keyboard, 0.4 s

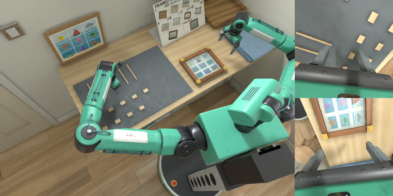R 531 1012 846, -1 100 0, -49 0 87, 110. L -170 1059 554, 1 100 0, 69 -1 -72, 70. Base. Camera 1188, 3 91 42, 100 -3 0

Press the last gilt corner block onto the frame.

esc
